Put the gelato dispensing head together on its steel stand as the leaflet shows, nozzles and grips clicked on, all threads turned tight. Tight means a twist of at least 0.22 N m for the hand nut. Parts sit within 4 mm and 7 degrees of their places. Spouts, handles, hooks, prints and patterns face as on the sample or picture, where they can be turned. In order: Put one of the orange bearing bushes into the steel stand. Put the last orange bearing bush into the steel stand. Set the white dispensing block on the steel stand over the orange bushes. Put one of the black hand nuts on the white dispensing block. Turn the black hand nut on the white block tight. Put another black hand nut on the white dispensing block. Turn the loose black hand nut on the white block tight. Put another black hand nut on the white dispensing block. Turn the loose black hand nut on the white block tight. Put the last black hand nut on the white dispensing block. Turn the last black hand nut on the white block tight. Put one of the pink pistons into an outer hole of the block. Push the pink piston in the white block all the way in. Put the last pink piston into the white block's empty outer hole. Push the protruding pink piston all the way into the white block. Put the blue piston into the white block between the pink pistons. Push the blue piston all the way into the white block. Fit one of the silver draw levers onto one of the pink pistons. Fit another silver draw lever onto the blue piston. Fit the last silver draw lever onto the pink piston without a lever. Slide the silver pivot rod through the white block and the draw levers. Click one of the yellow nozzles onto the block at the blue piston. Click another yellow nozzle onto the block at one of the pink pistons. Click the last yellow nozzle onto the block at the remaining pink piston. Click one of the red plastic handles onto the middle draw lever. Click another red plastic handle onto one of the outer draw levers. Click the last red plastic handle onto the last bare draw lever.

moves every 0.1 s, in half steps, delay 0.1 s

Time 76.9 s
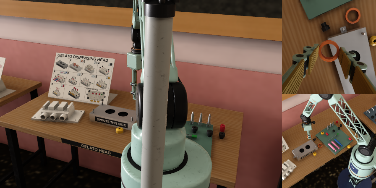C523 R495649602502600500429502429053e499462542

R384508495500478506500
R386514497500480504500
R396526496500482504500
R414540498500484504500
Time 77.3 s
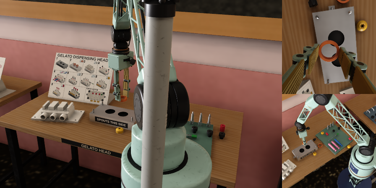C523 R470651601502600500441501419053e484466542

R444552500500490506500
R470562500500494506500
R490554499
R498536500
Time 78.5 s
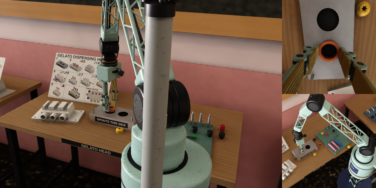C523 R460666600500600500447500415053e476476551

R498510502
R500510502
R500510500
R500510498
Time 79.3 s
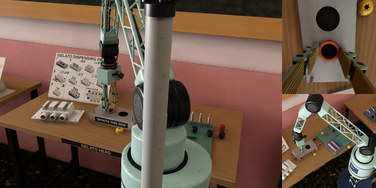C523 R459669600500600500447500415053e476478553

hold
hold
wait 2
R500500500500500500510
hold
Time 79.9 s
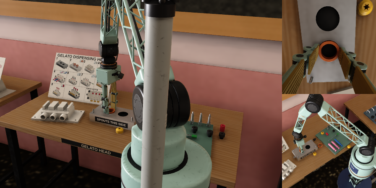C523 R459669600500600500447500415053e476478553

hold
hold
hold
R500490500
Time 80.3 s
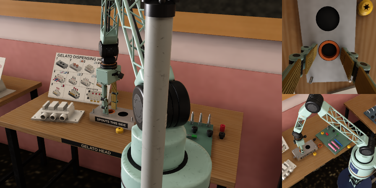C523 R459669600500600500447500415063e475478553

R502476500
R508462495
R519454487498502498500
R544456473496506496500
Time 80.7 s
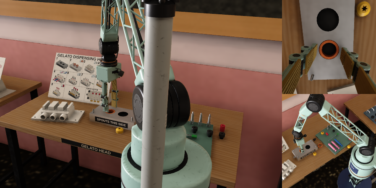C523 R461663599501600500447500415063e478472548

R567464459495508492503
R584476446493508489500
R593482439491510489504
R597494437489510487500
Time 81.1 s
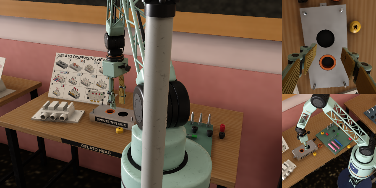C523 R475656590505600497442500418068e487465542

R599506437489510487500
R593520441489510487500
R588530444489510487500
R568542455491506487500
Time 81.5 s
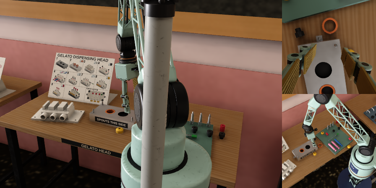C523 R496658577511599490436499423068e496465545

R547550467495504492503
R525546482496502494500
R511534491
R500516496
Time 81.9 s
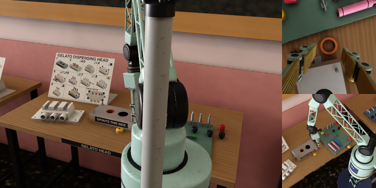C523 R505668571515598486434499425071e497472552

hold
hold
hold
hold
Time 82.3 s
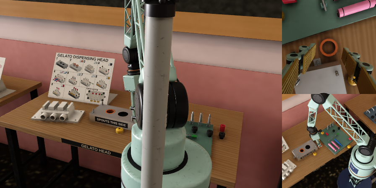C523 R505669571516598486434500425070e497472552

hold
R502512500
R504526498
R506542494
R507548492
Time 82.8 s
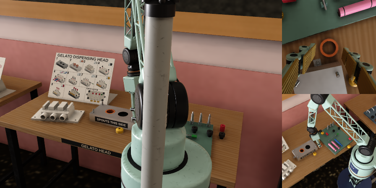C523 R506673570516598486434500425071e497476556

R506540496
R504524496
R502510498
hold
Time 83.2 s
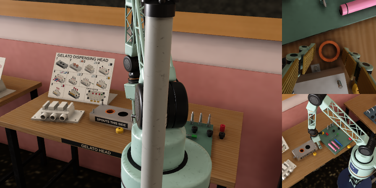C523 R507680569516598486434500425071e497481561

hold
R500498498500500500477
hold
hold
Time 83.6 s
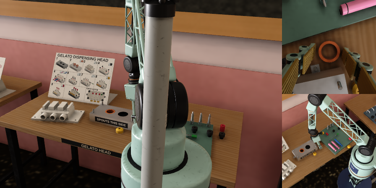C523 R507680569516598486434500425071e497481561

hold
hold
hold
hold
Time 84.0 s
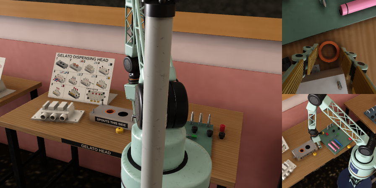C523 R507680569516598486434500425055e497481561

R500500500500500500490
hold
hold
hold
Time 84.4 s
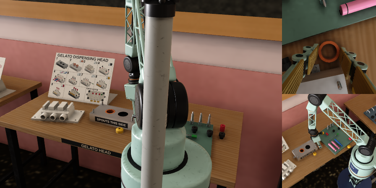C523 R507680569516598486434500425054e497481561

hold
R500490500
R500474500
R496446504500498500500
R487424511500492500500
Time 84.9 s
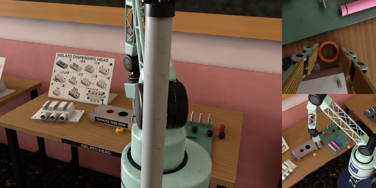C523 R507677569516598486434500425054e497479559

R472410520498482500500
R455408535498472500500
R440416548498462498500
R430432555498454498500
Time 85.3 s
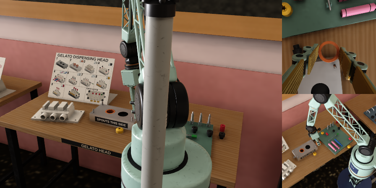C523 R500657575517598489447500415054e492463541

R423458562500448500500
R421484562500448502500
R432516555502456502500
R447544544502464502500
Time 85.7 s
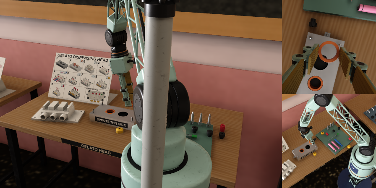C523 R484649587521598495481499402054e482464540

R466562528504476502500
R481564515504488502500
R492550505504494502500
R498534502
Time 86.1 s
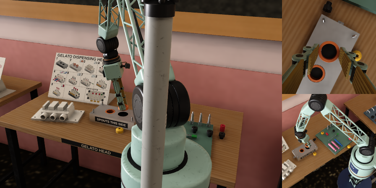C523 R477662593522598498496499400054e475473547

R500516500
hold
hold
hold
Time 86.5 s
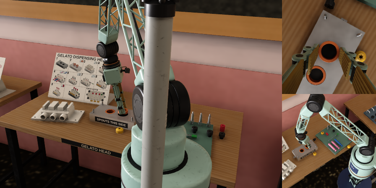C523 R477665593521598499497500400054e475474549

R500502500
R500506498
R500510500
R500510500
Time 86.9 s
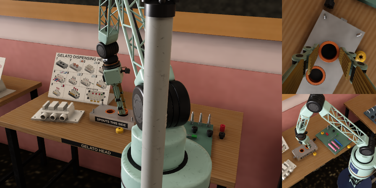C523 R477666593521598499497500400054e475475549

R500510500500500502500
R500508500
R502508500
R500504500
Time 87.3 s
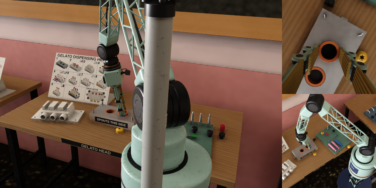C523 R477668593520598499497500400054e475476551

hold
hold
R500500500500500500510
R500500500500500500509
hold
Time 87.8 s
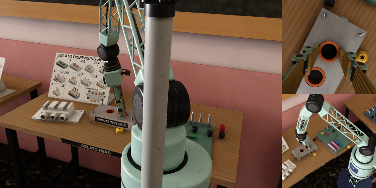C523 R477668593520598499497500400059e475476551

hold
R500498500
R500488500
R498474500500500500504
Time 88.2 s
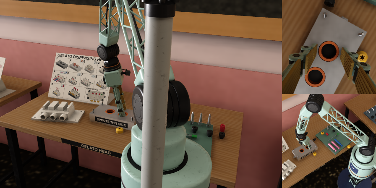C523 R477668593520598499497500400063e475475550

R488464501500496500500
R474462504498488500515
R443472510496474502500
R415484514496460504519
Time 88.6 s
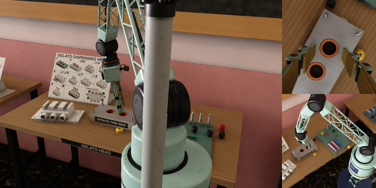C523 R473660593520598500504500400080e473471545

R394490516496452506500
R384488517493448508523
R380486519493444508500
R378486519493444510522
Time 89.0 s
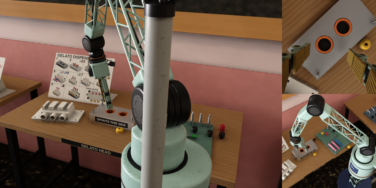C523 R450657597516599502539496408111e461472541

R378488519495444510500
R380488519495444510521
R378488517495444512500
R378486519495446512522
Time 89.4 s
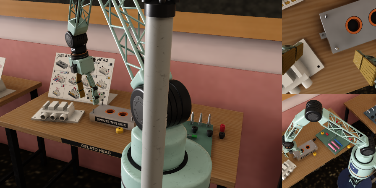C523 R424654601511599503574494433143e451476538

R378486519495446512500
R380488519493446512518
R388490518495448510500
R400494517495454510507
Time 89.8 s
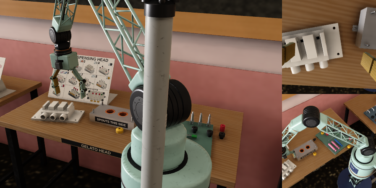C523 R398651604505600501595496468171e441482538

R429510511497468510500
R459528509499482508500
R482534505500492506500
R494530502
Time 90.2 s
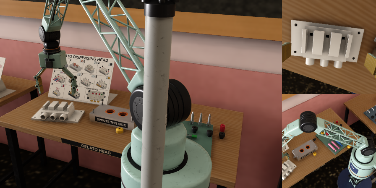C523 R384654606502600500599498490176e435488540

R502518500
hold
hold
R500500502
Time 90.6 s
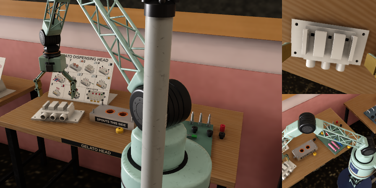C523 R384657606500600500599500490176e435489541

hold
hold
R500510500
R498520500
R498540500
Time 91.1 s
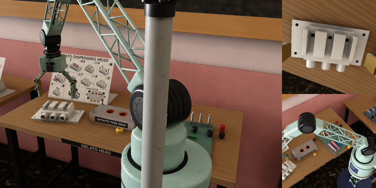C523 R384659607500600500599500490176e434490542

R498552500
R498558500
R500556500
R500548500
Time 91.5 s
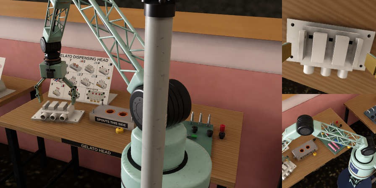C523 R384668607501600499599499490176e432496545

R500542500
R500532500
R500520500
R500510500
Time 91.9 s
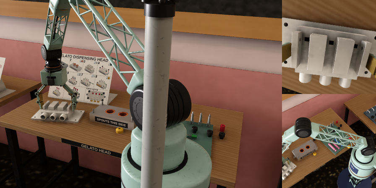C523 R384678607500600499599500490176e429503548

hold
hold
R500498500500502500476
hold
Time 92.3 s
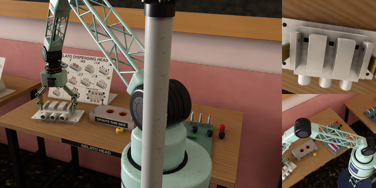C523 R384679607500600500599500490176e429503548

hold
hold
hold
hold
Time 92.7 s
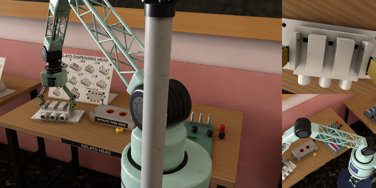C523 R384679607500600500599499489154e429503548

hold
R500502500500500500497
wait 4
R500488500
R502472500
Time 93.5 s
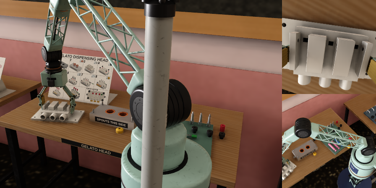C523 R384679606500600500599500489154e430502548

R508440499
R520414498502502500500
R548398496502504502500
R579406492500506500500
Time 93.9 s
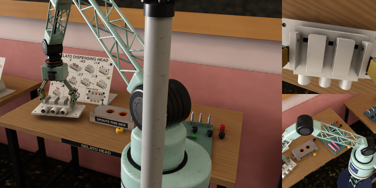C523 R389664606500600501599500488154e436491543

R597420489498510500500
R603432488498510500500
R609440488498510498500
R613444486496510498500
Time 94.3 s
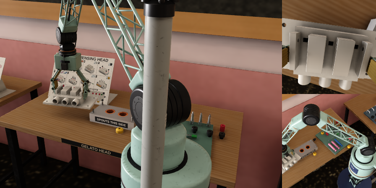C523 R411651603499600501598502481154e452475538

R613452486496510498500
R615460487498510496500
R617468485498512496500
R619474485498512496500
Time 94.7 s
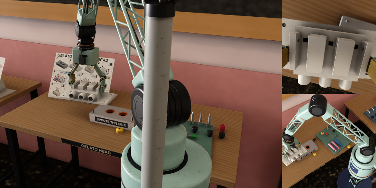C523 R435643600498600501596502473154e468465535

R621482487496510496500
R617492485496510496500
R605508488498510498500
R587520488498508498500
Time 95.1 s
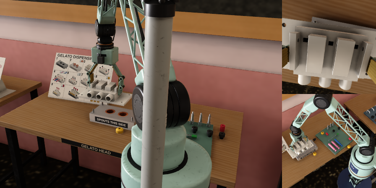C523 R460643597498600500594502466154e482460535

R559538492498506496500
R532554496
R512546499
R504528498
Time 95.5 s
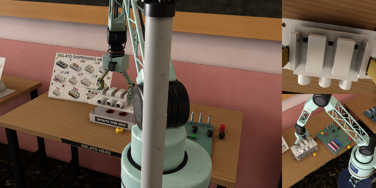C523 R469654596499600500593501463154e485466543

R500508498
hold
hold
R500490500
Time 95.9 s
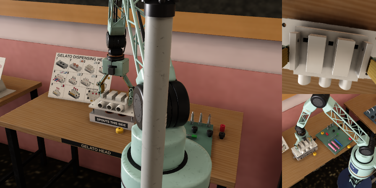C523 R469657596500600500593500463154e484467544

R500492500
R500496500
R500502500
R502504502
R502502502498502500500
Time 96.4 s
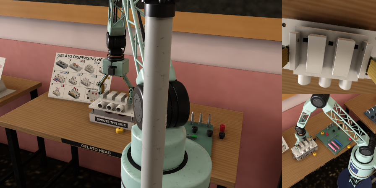C523 R469658596500600500593500463154e484468546

R502500500
R500502500
R500504500
R500502500
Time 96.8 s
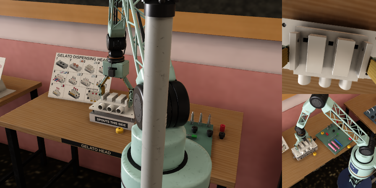C523 R469660597500600499593500462154e484470547

R500502498
R500502498
R500502500
R500502500
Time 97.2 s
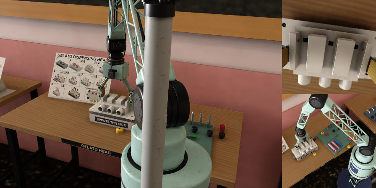C523 R469662597500600499593500462154e483471549

R500502500
R500502500
R500502500
hold
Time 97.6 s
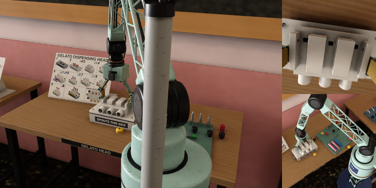C523 R469665597500600499593500462154e483473550

hold
R500492498
hold
R500492500500500500521
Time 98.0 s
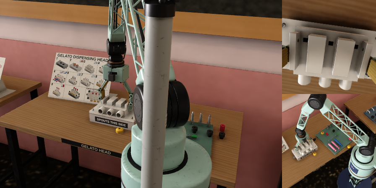C523 R469666597500600499593500462154e482474551

R500498500
hold
hold
hold
